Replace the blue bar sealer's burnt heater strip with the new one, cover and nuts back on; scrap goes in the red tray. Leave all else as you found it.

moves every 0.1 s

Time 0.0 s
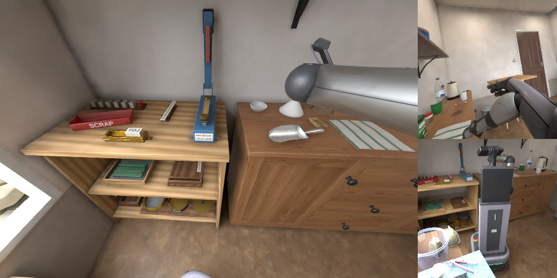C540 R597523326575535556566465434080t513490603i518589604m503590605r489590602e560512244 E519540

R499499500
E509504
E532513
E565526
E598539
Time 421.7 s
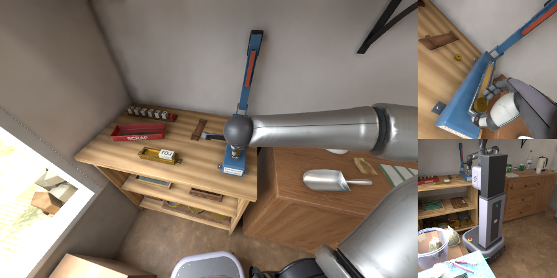C546 R525591327500600500545500589041t512512604i520566605m505566605r492534555e580527272 E493546

R491485517500496500500m500501500e495500505
R486489529500493500500
R482496541500490500500
R478501549500488500500
R476505554500487500500
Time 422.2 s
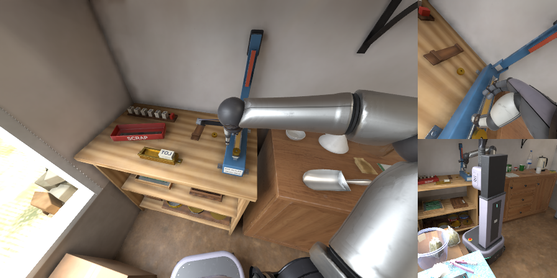C546 R519588341500600500535501594042t512512604i520566605m505567605r492534555e575527277 E493546

R476507555500487500500e474511531
R476511553501486500500e475515531
R477517549501486500500e477519530
R480524544501486500500
R483530538501487500500
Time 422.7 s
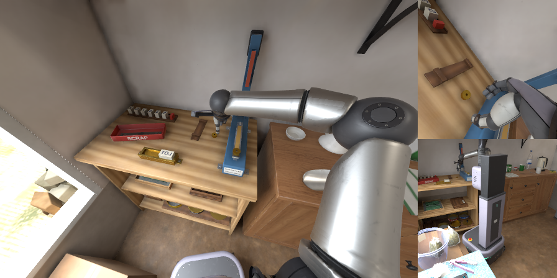C546 R511595361500600499516501599042t512512604i520566605m505567605r492534555e565533290 E493546

R486531531501489500500
R489527523501491500500
R492518515
R496510507
hold
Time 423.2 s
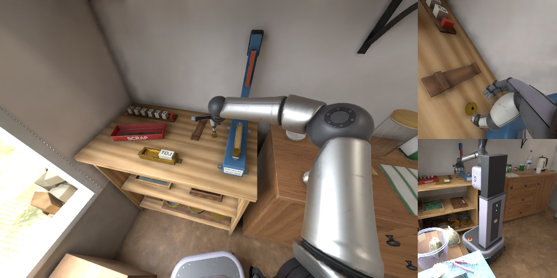C546 R507604369500600500507500600042t512512604i520566605m505567605r492534555e560539296 E493546

R499501500500499500500
hold
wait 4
R499498499
R499498498
hold
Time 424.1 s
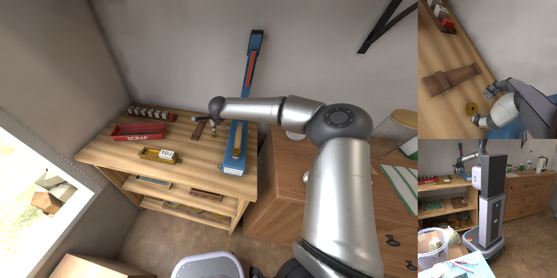C546 R507604369500600500506500600042t512512604i520566605m505567605r492534555e559539296 E493546

hold
R500499499
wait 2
R500503499t500502500
R500507499t501506500i500497500m500498500r500500499
R500514498t500503500m500497500r500499500
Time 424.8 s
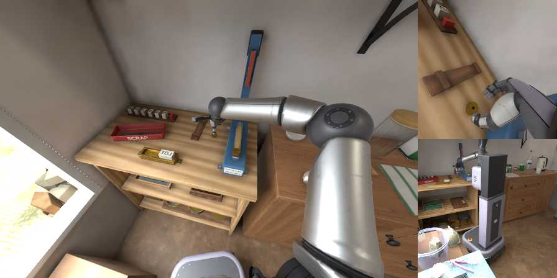C546 R508605369500600500506500600040t512514604i520566605m505567605r492534555e560539296 E493546

R501519498t500503500i500498500m500498500r500499500
R500520498i500498500m500497500r500500501e502509504
R500518499t500503500m500499500
R500513499t500500501m500498500
R500509499t500503500i500498500r500500499
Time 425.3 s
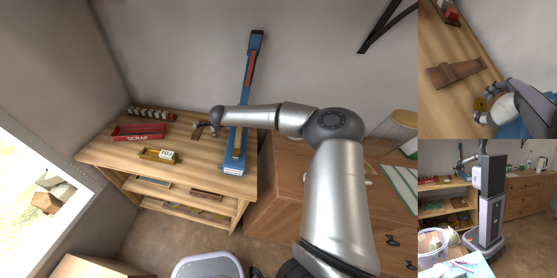C546 R508612369500600500506500600033t513517604i520563605m505563605r492534556e560542297 E493546

Rt500499500i501500500r500500499
Ri500501500
R499500499i500501500
Rt500504500i500496500m500497500r500500501
Rm500496500
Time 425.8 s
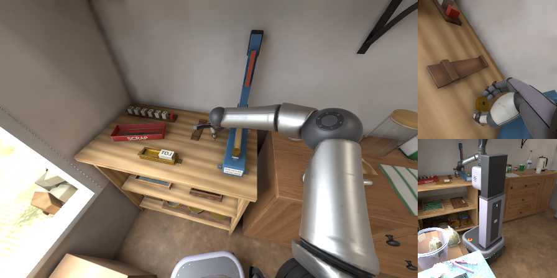C546 R508614369500600500506500600030t513518604i520561605m505561605r492534555e560543298 E493546

Rt500505500i500495500m500496500
Rt500504500i500495500m500496500
Rt500499500i499500500m500501500
Rt500504499i500499500m500499500r500500499
Rt501509498i499497499m500497499r500500497
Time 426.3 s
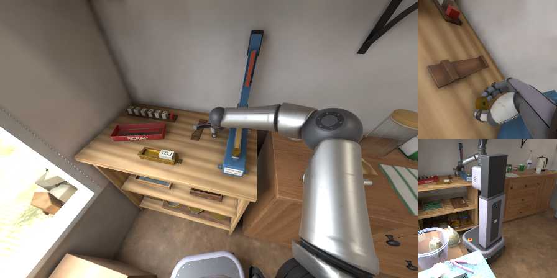C546 R508614369500600500506500600024t513521604i520558605m505558605r492534555e560543298 E493546

Rt501511498i500495499m500495499
hold
Rt501510498i499493499m500494499r500500498
Rm500494498r500500498
Rr500500498
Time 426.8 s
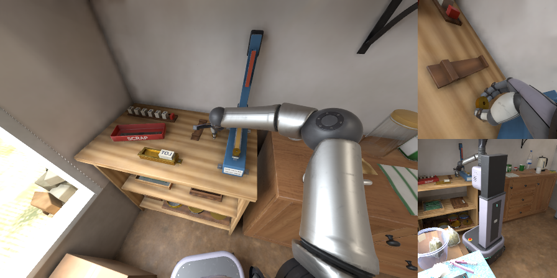C546 R508614369500600500506500600021t513523604i520557606m505557605r492534552e560543298 E493546

Rt501511497r500500498
hold
Rr500500498
R499497499
R499494499
R500486499500498500500r500501498
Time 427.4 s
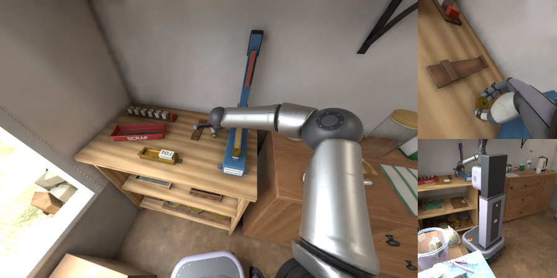C546 R508613369500600500506500600021t513523604i520557606m505557605r492534549e560543298 E493546

R502475499500495500500
R504464499501491500500
R507455499501486500500
R509451499500481500500r500501499e523494486
R511449499500478500500e525498487
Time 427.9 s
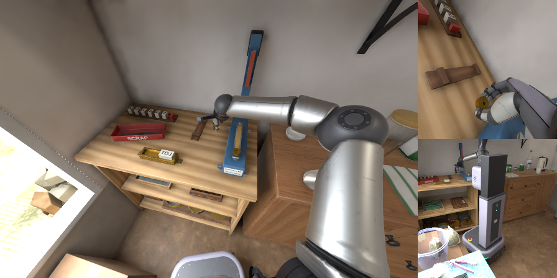C546 R510600369500600500492500600021t513523604i520557606m505557605r492535547e565539294 E493546

R517453499500477500500e527503487
R525461498500476500500
R534473497500476500500
R543484497500476500500
R546493497500477500500
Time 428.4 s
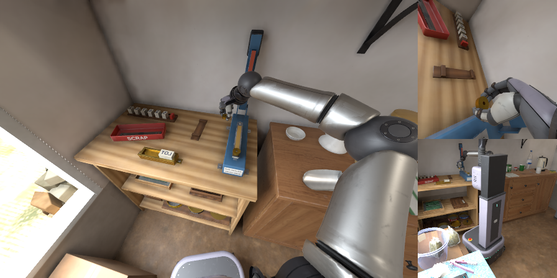C546 R521585368500600500460500592021t513523604i520557606m505557605r492536547e577542288 E493546

R545498498500478500500
R536501498500481500500
R525501499501486500500
R514500498501491499500
R506500499500495499500
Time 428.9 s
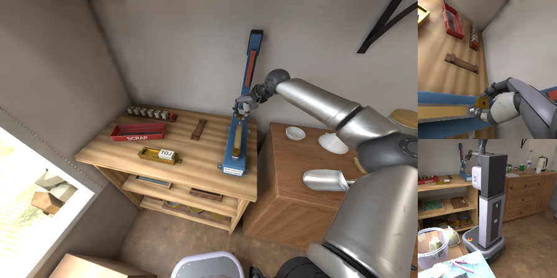C546 R535585368499600500439500579021t513523604i520557606m505557605r492536547e584548285 E493546

R502499499
hold
R499499499500500500500
hold
hold
R499502499
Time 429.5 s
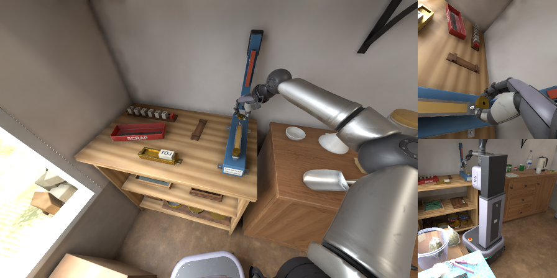C546 R535585368500600500438500578021t513523604i520557606m505557605r492536547e585548285 E493546

R500505499
R500510499
R500512499
R499511499
R499508499
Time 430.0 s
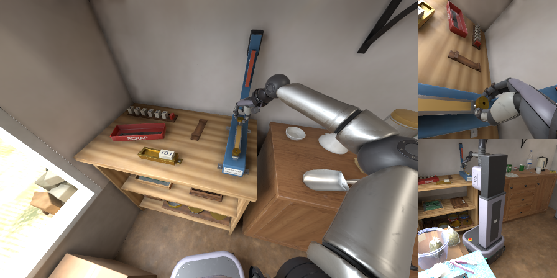C546 R536589368500600500438500578021t513523604i520557606m505557605r492536547e585549285 E493546

hold
hold
hold
hold
R499501499
R499502499t500511497m500495499
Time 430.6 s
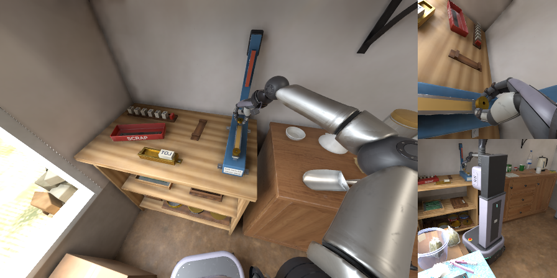C546 R536590368500600500438500578021t513523604i520557606m505557605r492536547e586549285 E493546

R499504499
R499504499
hold
R499501499
hold
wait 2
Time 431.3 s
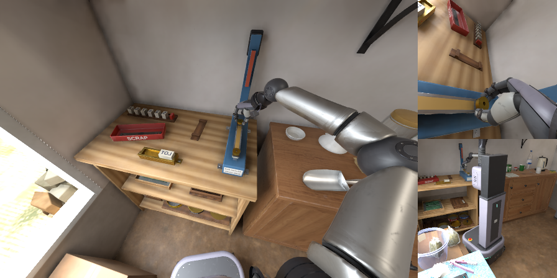C546 R535592368500600500438500578021t512523604i520556606m505557605r492536547e586550285 E493546

R499500499500509500500t502513497i499493498m500494498e502500498
R499500499500520500500
R499500499500537500500t502511497i499494498m500495498
R499500499500551500500t503513497i499493498m500494498e490476497
R499500499500561500500t503514496m500493498
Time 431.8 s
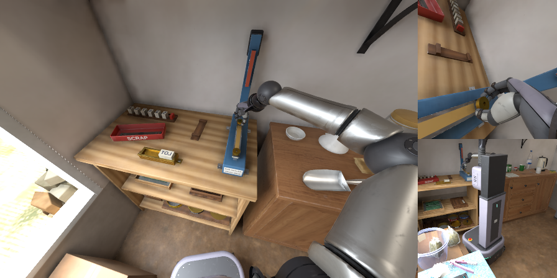C546 R535592367500600499475501597021t511523604i520556605m505557605r492536547e585546284 E493546

R499499500500566500500t503515495i499492497m500492497e471472509
R500499500501568499500t504516495i499491497
R500499500501569499500
R500499500501570499500e446485523
R500499500501570499500
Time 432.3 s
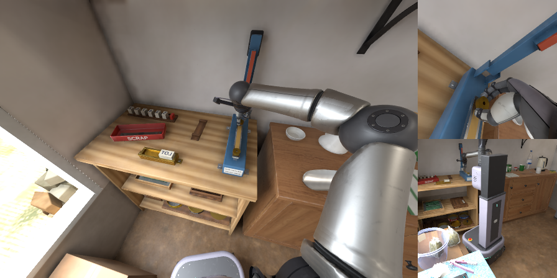C546 R536592368499600499564501577020t513523604i520556605m505556605r492536547e570536289 E493546

R500499499501570499500
R499499499501568499500t502514496i499494498m500495498e443513526
R499499499501558499500t500506499i500498500m500498500
R499499499500544500500t499500500i500501500m500501500
R499499499500519500500t500499500i500503500m500502500
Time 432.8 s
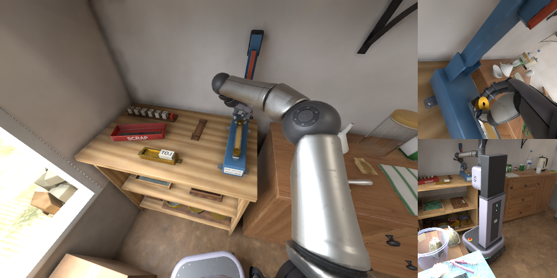C546 R536592368500600500600500506023t511521605i521556605m505557605r492536547e549540299 E493546

R499499498500494500500t501498500i500504500m500504500
R500499499500468500500t501497500i500505500m500504500e528487487
R500499499500448500500t501497500i500503500
R499499499500436500500i500501500e556487475
R498499498500430500500
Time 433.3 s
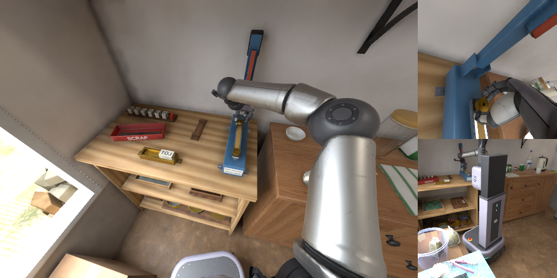C546 R536592368500600500583500556031t513518605i520561605m505561605r492536547e558536294 E493546

R498499498500429501500t500499500r500500501
R498499498500429501500i500501500r500499504e558513474
R498498498501429501500m500501500r500498505
R499498499501429500500r500498506
R499498499501430500500r500499505e535532489
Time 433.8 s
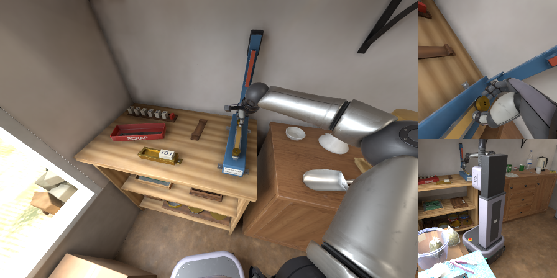C546 R535592367500600498497502600032t513517605i521561605m506562605r492534552e580540285 E493546

R500499500501432500500r500500504
R501499500501433500500
R501499501502433501500
R500498500502431501500
R499499500501430501500t500501500m500499500
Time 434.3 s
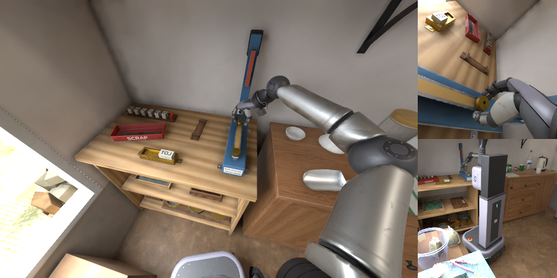C546 R536592368501600498418502557032t513517605i521562605m506562605r492534555e584552287 E493546

R497499499501436501500t500505500i499496500m500495500
R497499499501448502500
R497498499501465502500t500505500m500495500
R499498499501481501500t500501500i500496500m500496500
R499499499501498500500t500502500i500501501m500499500
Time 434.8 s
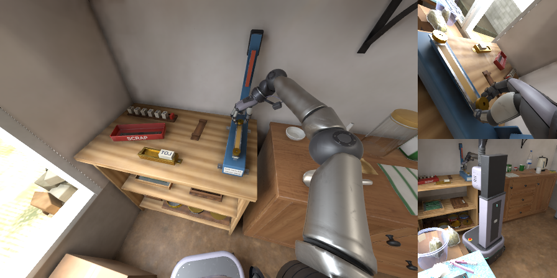C546 R535592368499600500400499502024t513520605i520557605m505557605r492534555e571556298 E493546

R499499499500513499500t500508498i500498500m500498499r500500499e515501492
R500499499500531499500t501514496i499496499m500496498r500500497
R500499499500548499500t501516495i499494498m500494497
R499498499501561500500t502516495i499493498m499492497
R499498498501567501500t502515496r500500498
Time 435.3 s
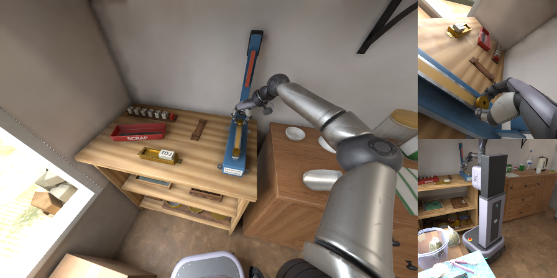C546 R536593368502600499416502554021t513523604i520557605m505557605r492534552e581554291 E493546

R497498498501568502500t502516496i499492498m499491498r500500498e514466473
R496499499501568502500r500500498e492448478
R497499499501568501500r500500498e466432484
R499498499501570501500t503517495m500492497r500500498
R501498499501572500500
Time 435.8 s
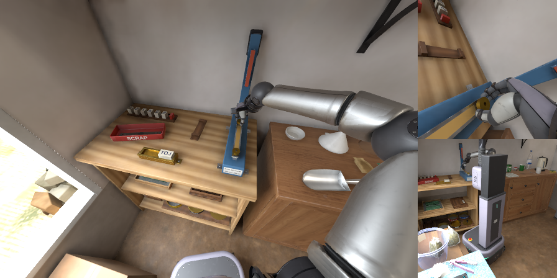C546 R535592368500600499495501600021t511523604i519556605m505556605r492534549e577534282 E493546

R501498499501573500500r500501498
R501498500501573499500
R500498500501573499500e433493521
R499498500501573499500
R499498499501572499500r500501499
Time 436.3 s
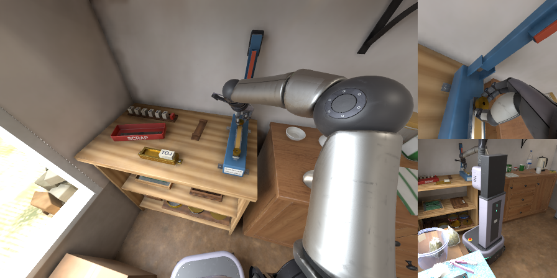C546 R536592368499600500582501557021t513522605i519556605m505555605r492535548e551524287 E493546

R499498499500566499500t501510497i500496499m500496498
R498498499500554499500t500502500i500501500m500501500r500500501e465533525
R498499498500533500500t500499500i500502500m500502500r500499501
R498499498500508500500t501499500i500504500m500503500
R499499498500482500500t501498500i500505500m500504500
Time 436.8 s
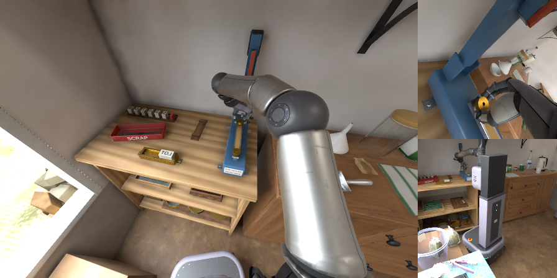C546 R536592368500600500600500507026t512519605i520559605m505557605r492535548e538533296 E493546

R499499499500458500500t501497500m500504500
R499499499500442500500i500501500e540471474
R499499498499433500500m500502500
R498499498500429500500i500500501r500499504
R498499498500428501500i500501500m500501500r500499505e564498476
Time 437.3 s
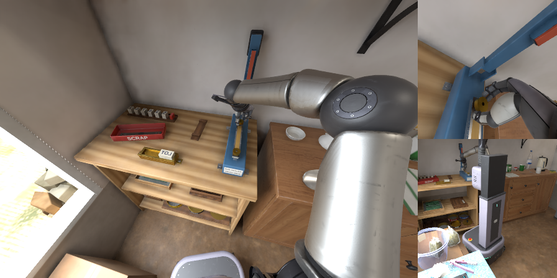C546 R536592368500600500562500578032t513517605i520561605m505561605r492534550e552524286 E493546

R497499498500429501500i500501500
R498499499500430501500r500500504
R498499499501431500500e564542495
R499499500501433500500r500500502
R501498500502434500500
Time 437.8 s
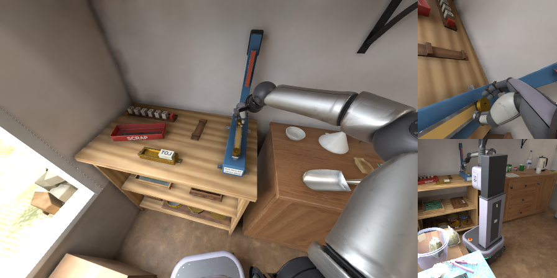C546 R535592367500600498471501596032t513517605i520562605m505562605r492534555e578534282 E493546

R502498500501434500500
R502499500501432500500
R501499500501430501500
R499499500501431501500t500505500i500496500m500496500
R498499499501440502500t500506500m500495500
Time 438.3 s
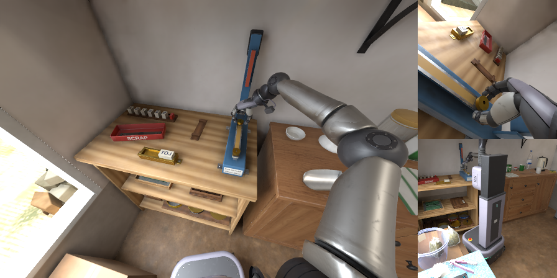C546 R536592368501600499406502533029t513518605i520560605m505560605r492534555e579550291 E493546

R497499499501454502500i500496500
R498499498501472501500t500504500i500496500m500496500
Rt500505499i500499500m500499500
Rt500512497i500496499m500496499r500500498
Rt501518494i499494498m500494497
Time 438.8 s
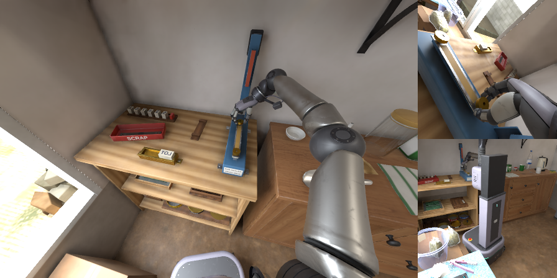C546 R536592367500600500400500501022t514522605i520557605m505557605r492534554e569554298 E493546

Rt500514496r500500497
Rt499511497i499496499m500495498
R498499499500505500500t500513496i499495499m500494498r500500498
R499499499500514500500t499512496i500496499m500495498r500500498e517500491
R499499500500529500500t500514496i500495499m500494498r500500498
R500499500500547499500t500516495r500500498
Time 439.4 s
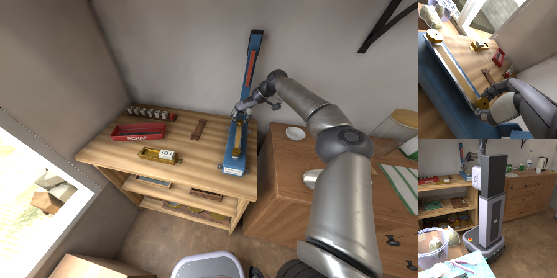C546 R536592368500600499401500514021t513522604i520556605m505557605r492534551e574553295 E493546

R499499500501560500500t501513496i499496499m500494498r500500498
R499499499501567500500r500501498
R498499499501568501500t501515496i499495499m500493498
R497499499501566502500r500501499e486446477
R497499499501566502500r500501499
